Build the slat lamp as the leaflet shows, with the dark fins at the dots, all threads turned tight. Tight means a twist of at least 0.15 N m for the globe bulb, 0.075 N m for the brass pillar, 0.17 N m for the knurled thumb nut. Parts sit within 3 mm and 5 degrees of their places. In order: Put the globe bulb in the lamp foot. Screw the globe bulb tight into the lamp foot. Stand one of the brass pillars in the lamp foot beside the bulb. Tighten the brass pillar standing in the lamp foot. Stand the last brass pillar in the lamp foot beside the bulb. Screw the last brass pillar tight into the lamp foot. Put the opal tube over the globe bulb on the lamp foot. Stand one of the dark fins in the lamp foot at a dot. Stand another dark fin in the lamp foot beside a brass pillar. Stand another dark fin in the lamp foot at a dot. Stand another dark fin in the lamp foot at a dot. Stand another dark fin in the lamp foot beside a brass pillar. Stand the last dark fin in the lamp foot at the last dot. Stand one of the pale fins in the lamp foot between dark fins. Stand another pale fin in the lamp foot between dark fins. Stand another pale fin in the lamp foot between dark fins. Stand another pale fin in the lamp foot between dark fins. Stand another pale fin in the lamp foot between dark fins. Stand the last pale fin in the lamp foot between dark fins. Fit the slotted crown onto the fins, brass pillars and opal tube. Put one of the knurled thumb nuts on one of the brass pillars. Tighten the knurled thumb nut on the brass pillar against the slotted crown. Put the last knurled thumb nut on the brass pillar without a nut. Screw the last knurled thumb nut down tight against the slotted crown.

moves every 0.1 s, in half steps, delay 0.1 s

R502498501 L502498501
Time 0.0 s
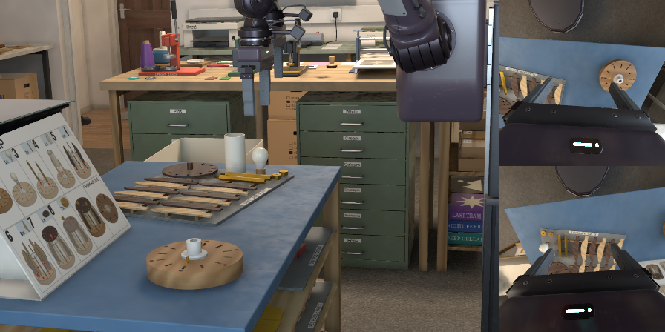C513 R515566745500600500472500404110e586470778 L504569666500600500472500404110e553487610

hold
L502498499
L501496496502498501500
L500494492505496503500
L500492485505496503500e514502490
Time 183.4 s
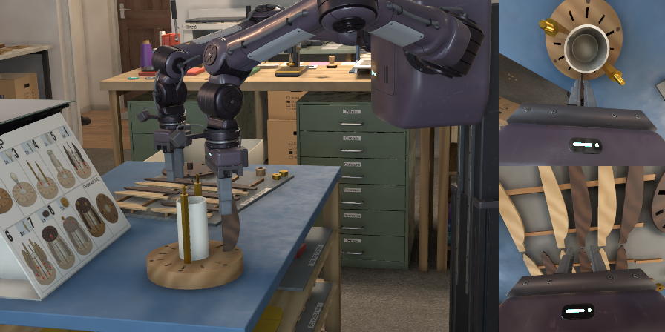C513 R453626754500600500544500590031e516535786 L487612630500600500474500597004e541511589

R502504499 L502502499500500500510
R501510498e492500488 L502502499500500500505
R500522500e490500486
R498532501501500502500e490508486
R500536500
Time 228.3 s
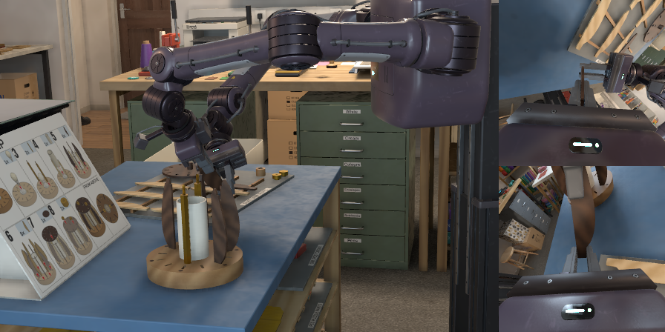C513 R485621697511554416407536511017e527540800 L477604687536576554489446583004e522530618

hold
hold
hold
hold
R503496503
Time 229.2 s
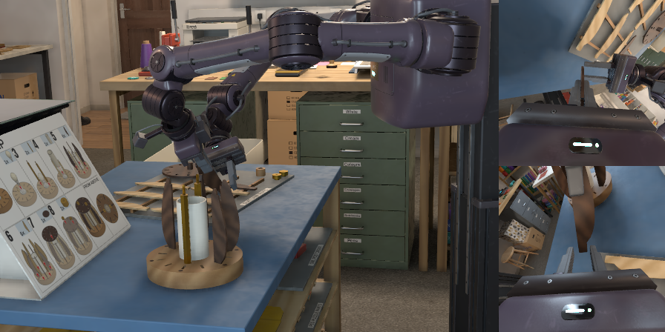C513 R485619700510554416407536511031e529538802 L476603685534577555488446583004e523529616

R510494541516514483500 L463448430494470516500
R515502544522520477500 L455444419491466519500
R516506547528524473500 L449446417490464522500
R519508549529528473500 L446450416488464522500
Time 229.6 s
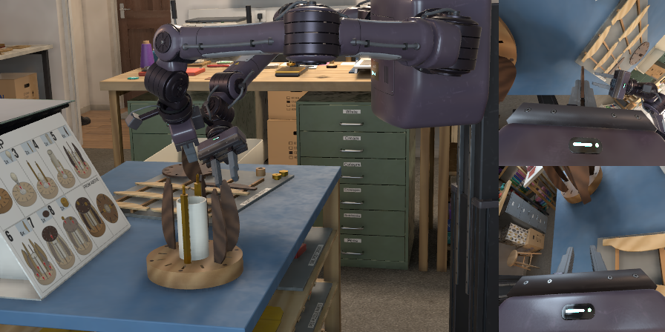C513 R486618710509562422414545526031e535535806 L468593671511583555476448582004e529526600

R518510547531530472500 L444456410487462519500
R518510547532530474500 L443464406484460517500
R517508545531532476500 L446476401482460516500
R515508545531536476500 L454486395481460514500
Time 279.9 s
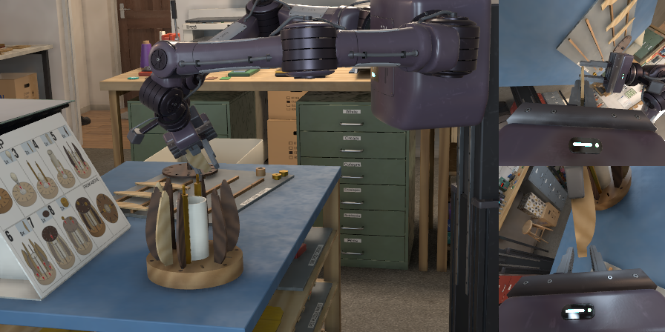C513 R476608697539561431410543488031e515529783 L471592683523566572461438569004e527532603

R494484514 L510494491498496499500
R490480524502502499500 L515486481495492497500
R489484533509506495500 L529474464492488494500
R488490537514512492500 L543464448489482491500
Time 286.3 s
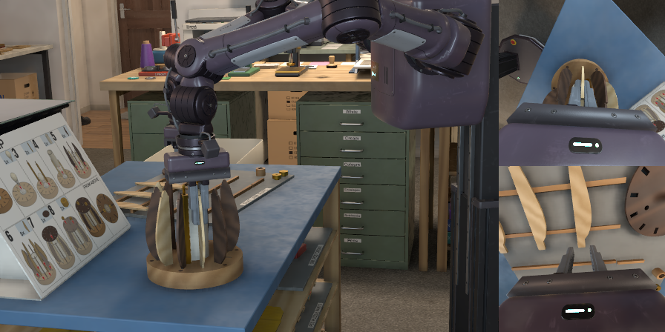C513 R458626765500600500544500590031e521527793 L475611610500600500403500474004e542515586

hold
hold
hold
R502504499 L504500499500498500510
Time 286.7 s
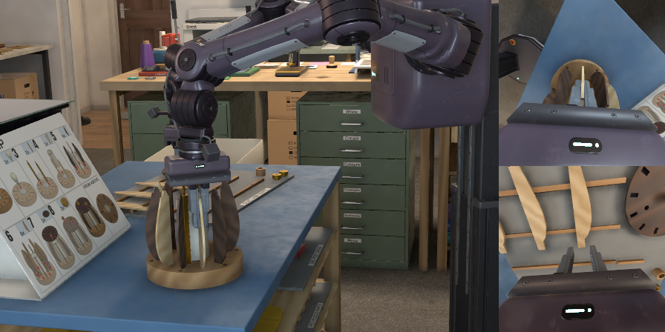C513 R458626765500600500544500590031e521527793 L475612610500600500403500474004e542516586

R502510499 L504500499500498500505
R504522499
R504534499
R502538499
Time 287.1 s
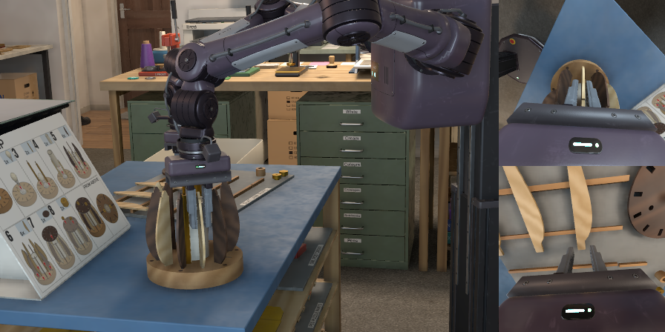C513 R458630765500600500544500590031e521529792 L476612610500600500404500473008e542516586

R502534499
R502522499
R502510499501500502469
R504502499
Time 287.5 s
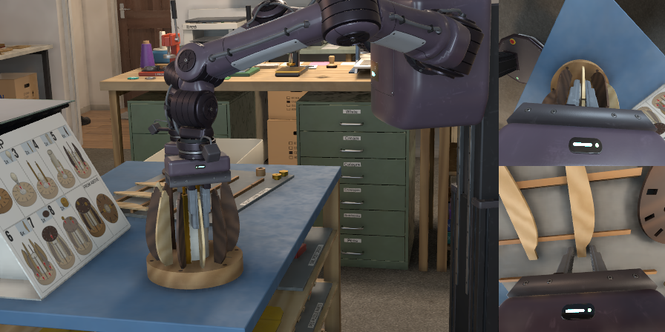C513 R458637765500600500544500590031e520532791 L476612610500600500404500473008e542516586

R504500499500500500500
R502498499
hold
hold
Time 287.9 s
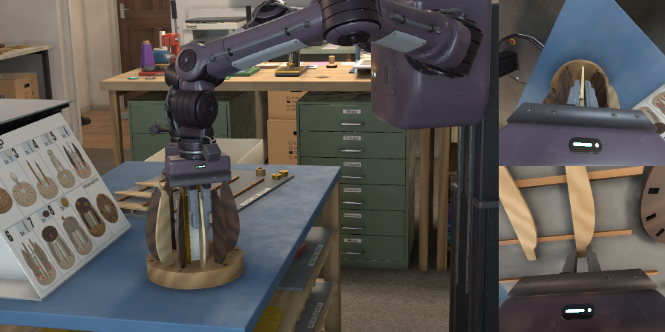C513 R458637765500600500544500590017e519533791 L476612610500600500404500473008e542516586

hold
R502492499 L505496494
R504486499 L507490488
R503476497500498500500 L510482472
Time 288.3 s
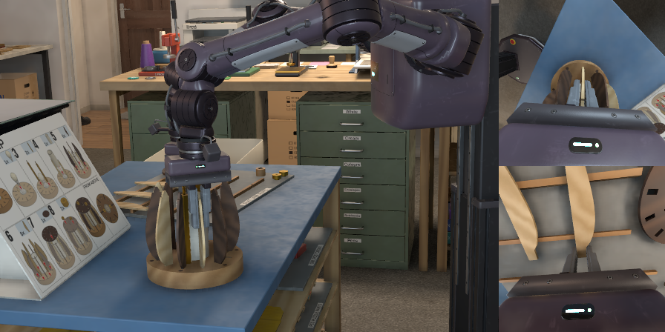C513 R458636765500600500544500590017e520533791 L476611609500600500404500473008e542516585

R505466494498496501500 L513476459
R506462484494488502500e502480499 L514472454500502500500
R508468471492476502500 L513470459502504501500
R510476457488466503500 L507468469504512505500
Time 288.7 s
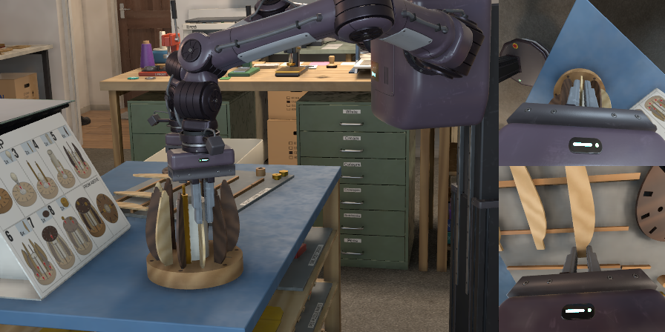C513 R458630762499600497537503593017e521529792 L478606601500600500403500474008e547514582

R512484449483460507500 L501464481507524508518
R513486444482456509500 L492450494512540511500e522480491
R513486444482454509500 L487442506515552516500e524480491
R513486444481456512500 L485444527516558520500
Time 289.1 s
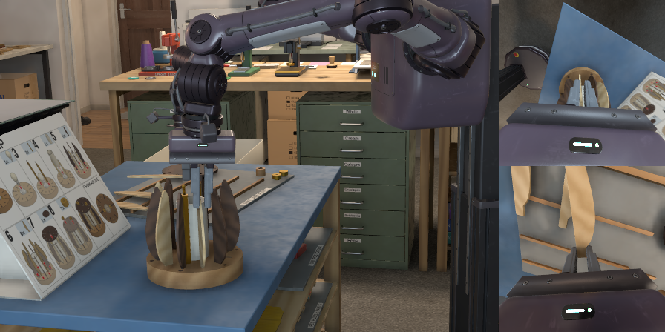C513 R461626750497599485506515599017e523527795 L477597597493599508400493498015e553511578

R512486442481456514500 L484452546516558520500e512504490
R512486442482456516500 L482464568516556518500
R510486443482458516500 L483476582513554517500
R511486445480460518500 L483484592513552517500
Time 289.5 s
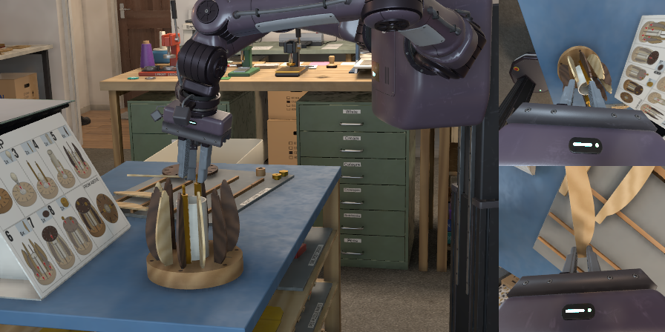C513 R463623737494595470470527592017e525527797 L473588609486596525411477538026e557510576

R513486444481460520500 L485488598515550516500
R514484442481460522500 L485490598517550514500
R514484442482460524500e499500498 L486492596516550512500
R512484442483462526500 L484490594518550511500
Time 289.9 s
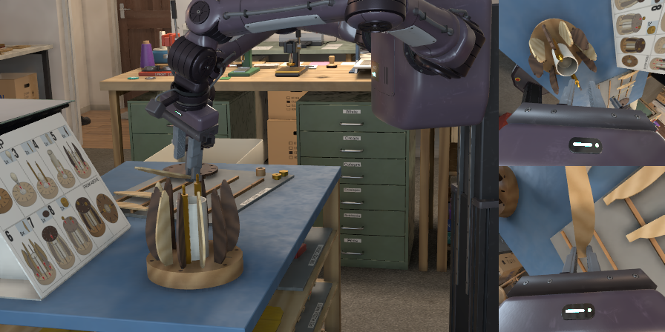C513 R465620725491589454439532573017e527529799 L469585631488591541435462566026e551511579

R512482440483464526500 L485490590518552511500
R514484440483464528500 L486488587520554513500
R512484442484466530500 L490488586520556513500
R513482444484468530500 L493490583520556513500
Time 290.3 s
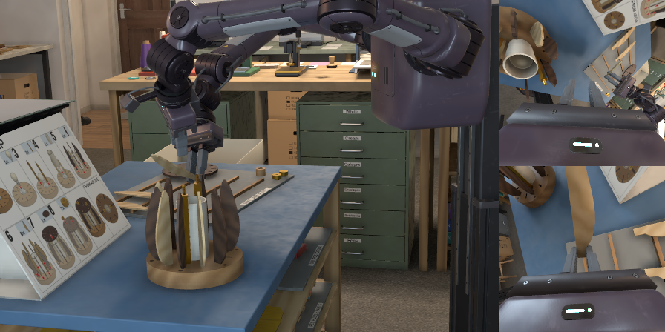C513 R468617711489580441416524548017e528529800 L465583651501583556470447579026e541512589

R513484446485470527500 L495490581522552512500
R513486452486476525500 L496492572520544511500
R509488460489482520500 L498494557515534510500
R507490475494488514500 L500496535510522507500
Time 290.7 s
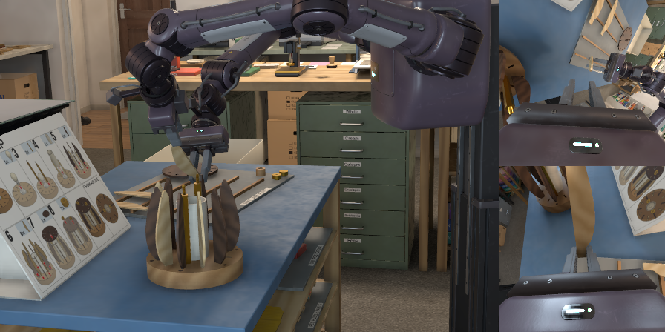C513 R470614700487570430404510528017e527531799 L463581668517575564505434575026e532513602

R506494486498494507500 L503496516506510505500
R504496493499498502500 L503498503503504503500
R503498497
hold
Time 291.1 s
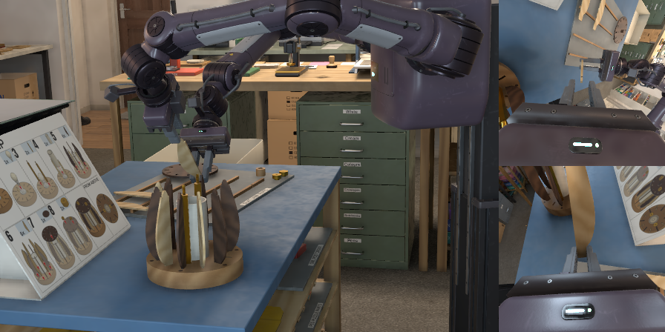C513 R471613698487568428403506523017e527532799 L462581672520573566513432572026e530514606

hold
R502498499 L505502503
L506508507
L511520516
L514530527
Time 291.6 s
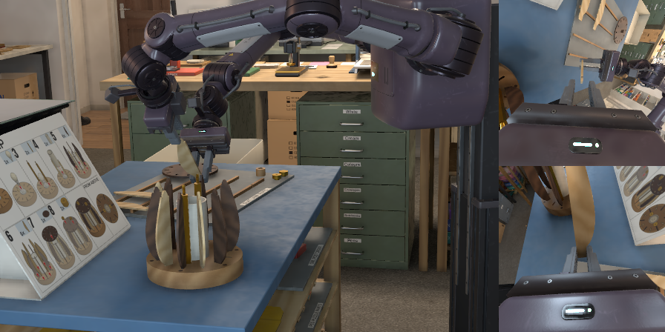C513 R470613698487568428403506523017e527532799 L462582673520573566513432572026e529514606

L514538533
L515542537
L515538535
L512532528500498500500
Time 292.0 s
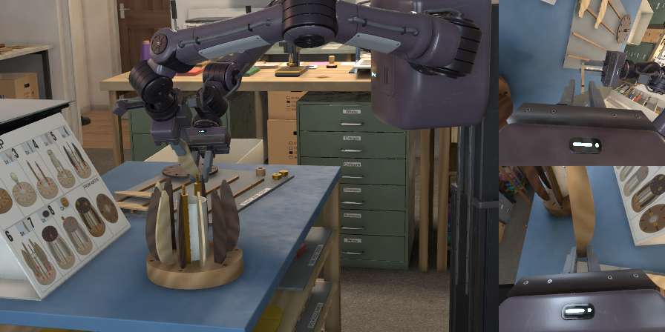C513 R470613698487568428403506523017e527532799 L465590680520573566513432572026e528519607

L509520516
L507508508502500499474
L505502503
hold
